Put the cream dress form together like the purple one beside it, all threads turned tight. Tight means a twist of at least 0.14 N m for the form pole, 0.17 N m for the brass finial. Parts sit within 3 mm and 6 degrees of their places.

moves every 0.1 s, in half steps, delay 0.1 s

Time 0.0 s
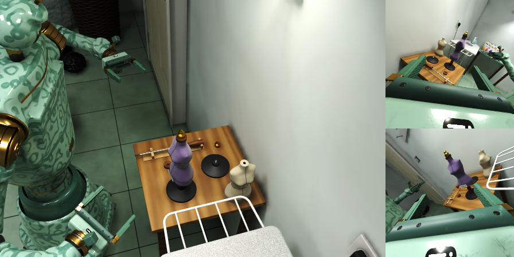C547 R451709368554507584575540448110e358733346 L445708507568507427429483432110e340695571

hold
R502498501
R509490508500498496500
R524476519500496488500e524498487
R537462532501494482500e537494478
R546446547504490479500e553492471
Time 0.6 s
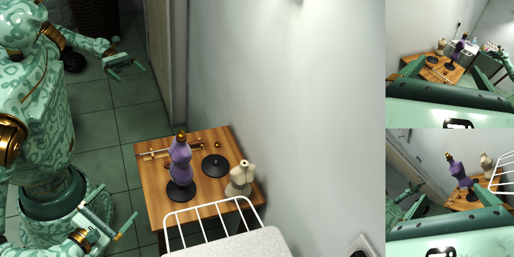C547 R455706371553504585579536449110e363733343 L445708507568507427429483432110e340695571

R553432558504490474500e567486466
R556422567503490472500e575478461
R556414574506490471500e582468458
R552414576507492474500e584456455
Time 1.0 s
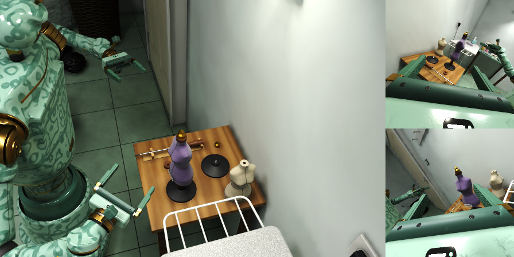C547 R466691385545492589588521457110e380728335 L445708507568507427429483432110e340695571

R548416576505496477500e582446454
R543424568504500482500e575436454
R542434558502504485500e565424455
R545448541501512491500e552418457
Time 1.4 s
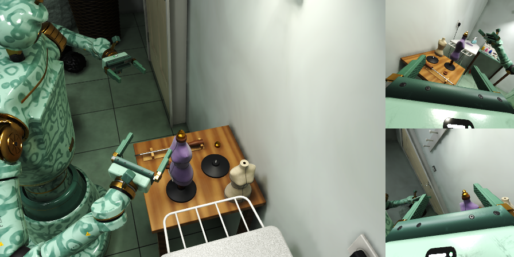C547 R477674400541482590591508460110e396714325 L445708507568507427429483432110e340695571

R547462524499518495500e539416458
R549476504498524499500e526418462
R552486485497528501500e512420465
R548492468496532500500e502428471
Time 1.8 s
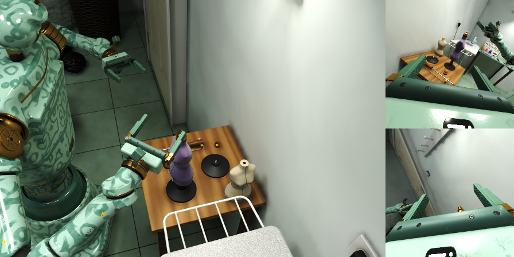C547 R487667405552482584585504448110e403697318 L445708507568507427429483432110e340695571

R546496455496532500500e495434474
R539500451497530501500
R533502450497528501500
R520500459497522501500
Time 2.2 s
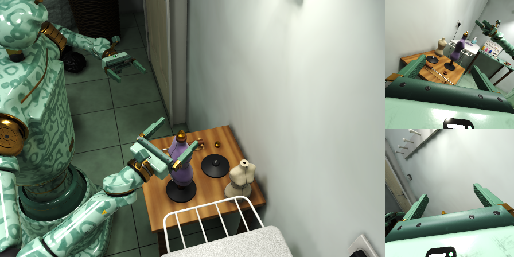C547 R497666396569484570572503430110e401686313 L445708507568507427429483432110e340695571

R513498471499514502500
R507500485500508500500
hold
R498500499500500500500
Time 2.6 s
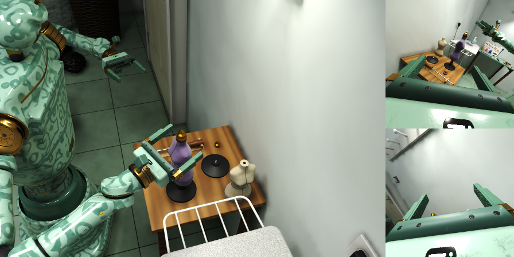C547 R499666390576485564565503424110e400683312 L445708507568507427429483432110e340695571

R497498501
hold
R499492502 L498492499e496504495
R497478501e497480501 L497478501e491506488
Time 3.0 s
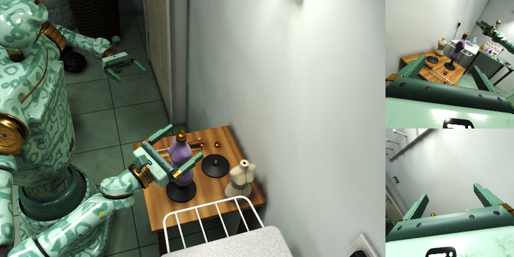C547 R499666390575485564565503424110e400682312 L445708507568507427429483432110e340696570

R496460500e496466502 L497462501e489500484
R496450500e495456504 L497454501e492492486
R500452500e498454503 L499454502e496488488
R503464499e500464504 L502462501e497490486
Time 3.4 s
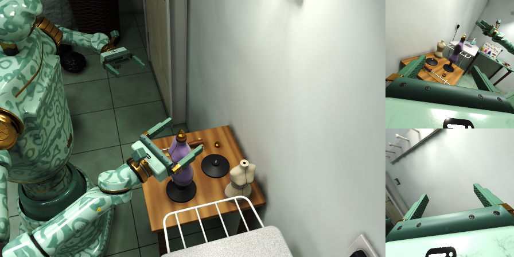C547 R498658390575485564565503424110e399676312 L445700507568506427428483432110e339695568

R503482499e499478506 L502476501e498500485
R502496501 L500494500e498508487
Le499508495
hold
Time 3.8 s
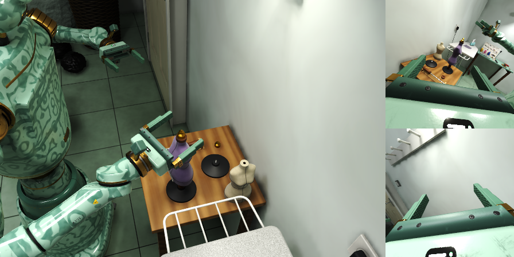C547 R499654391575485564565503424110e399671313 L445695507568507427428483432110e338695565

hold
hold
R498498499 B501502500
B505509500
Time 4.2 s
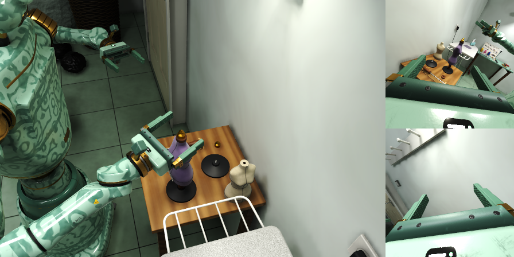C547 R499654391575485564565503424110e399671314 L445695507568507427428483432110e338695565

B511520501
B516532501
B521541501
B526548501
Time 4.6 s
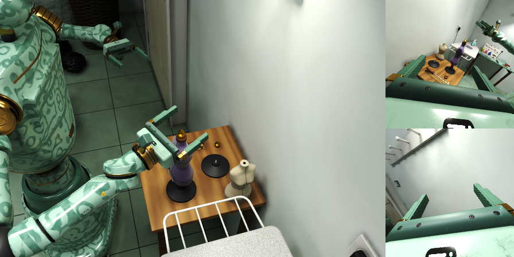C547 R504654401575485564565503424110e406671326 L450695517568507427429483432110e344695578

B528553502
B529556502
B530557502
B529555502
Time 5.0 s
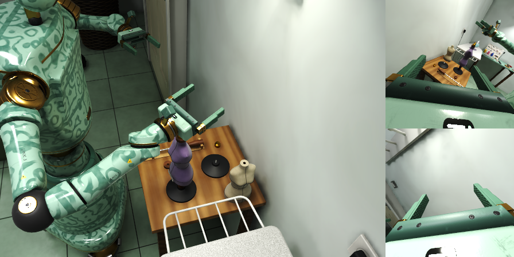C547 R517654425575485564565503424110e419671351 L462695541568507427429483432110e356695602

B526550502
B522543501
B518535501
B513524501
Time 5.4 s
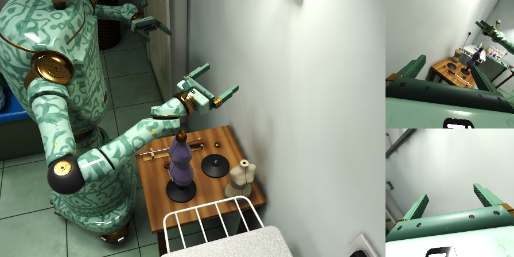C547 R527654447575485565566503425110e429671370 L472695563569507428429483431110e365695621

B507513501
hold
hold
hold
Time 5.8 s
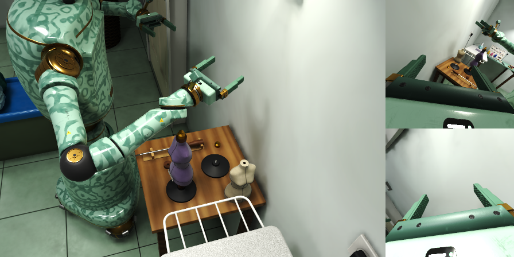C547 R530654452575485565566503425110e431671373 L474695568569507428429483431110e366695624

hold
hold
hold
hold
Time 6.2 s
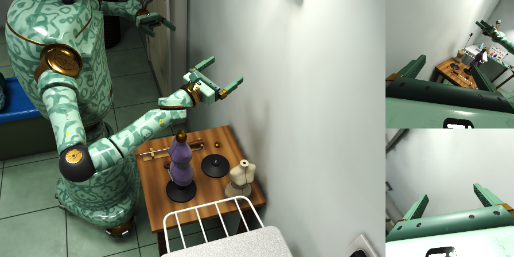C547 R530654452575485565566503425110e431671373 L474695568569507428429483431110e366695624

R484516514
R471536529499500502460
R460556539499502506460
R455570543495504511460
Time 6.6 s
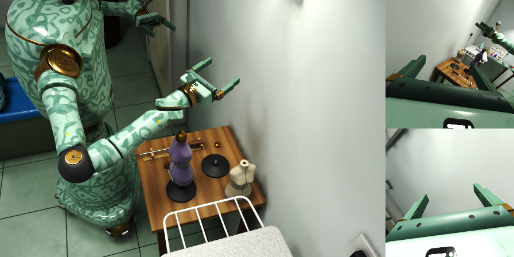C547 R526659456575486565566503425090e429671373 L474695568569507428429483431110e366695624

R455584543493506515471
R460592539492508516500
R464598532491508518500
R468600525489510522500
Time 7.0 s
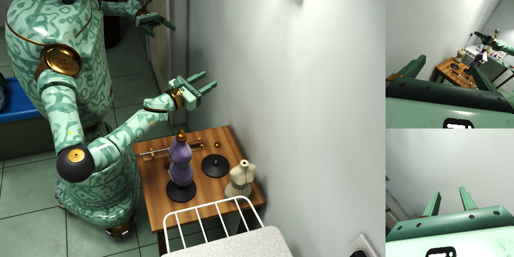C547 R517678465579497561561506421046e430672373 L474695568569507428429483431110e366695624

R470602522486510522500
R471604517486512522500
R471606513488512523500
R471606508487512525500
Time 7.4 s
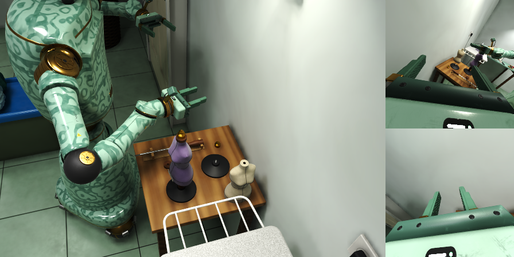C547 R510700469583516554553508416046e433678376 L474695568569507428429483431110e366695624

R472606504484514526500
R472608504484514526500e517534522
R471608501484514526500e518536525
R472608499484514526500
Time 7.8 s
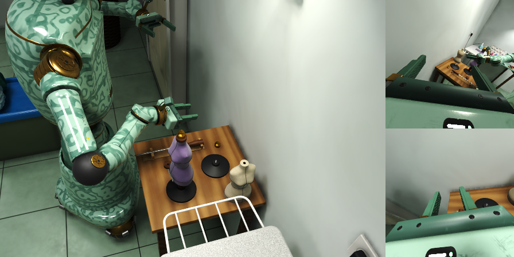C547 R504724470583536543543508410046e436686381 L474695568569507428429483431110e366695624

R473606498484514526500
R476602497485514524500
R483592497488512521500
R492574498491510515500
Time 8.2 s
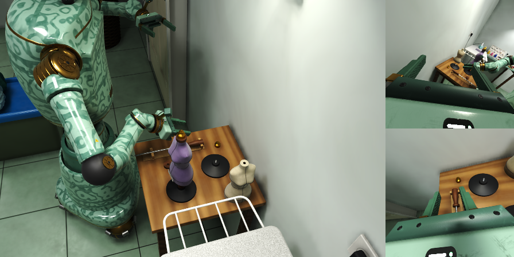C547 R499747469578555529532504405046e438696388 L474695568569507428429483431110e366695624

R498554499494506510500
R502534501496504507500
R503516499
hold
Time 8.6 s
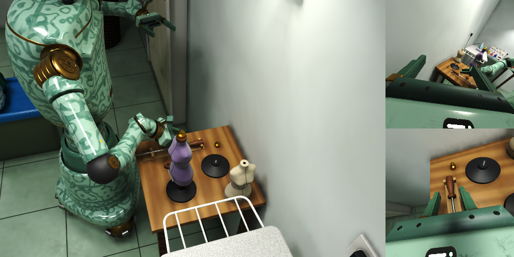C547 R499757469576561523528502404046e439699391 L474695568569507428429483431110e366695624

R500498500
hold
hold
hold
R510514503
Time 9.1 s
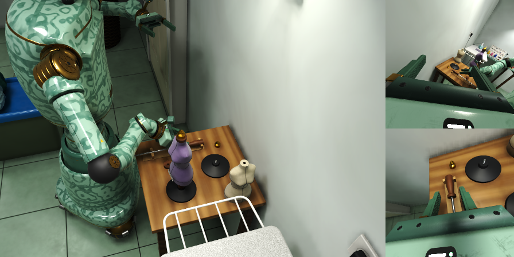C547 R499757469576561523528502404046e439699391 L474695568569507428429483431110e366695624

R519530507498502499500
R523538509
R521538508
R517534506
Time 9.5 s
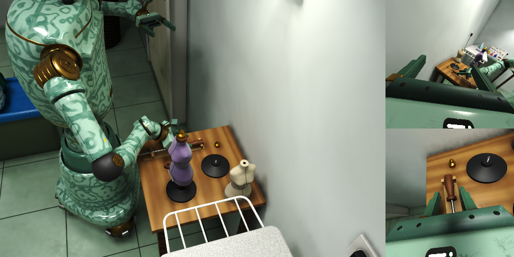C547 R504765471576561522527501404046e441703396 L474695568569507428429483431110e366695624

R511528505
R506514501
hold
R500500500
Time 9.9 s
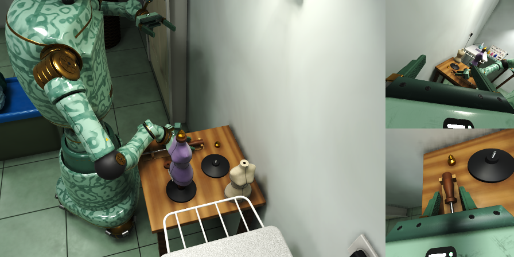C547 R506769471576561522527501404046e442704398 L474695568569507428429483431110e366695624

hold
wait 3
R500502500500500500460
R500502500500500500460
R497500501500500500474
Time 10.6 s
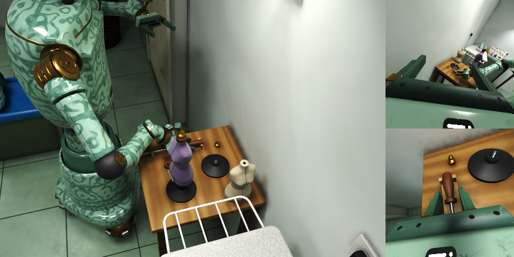C547 R506769472576561522527501404026e442704398 L474695568569507428429483431110e366695624

hold
R500496500
R500476500e509486494
R500456500502502501500
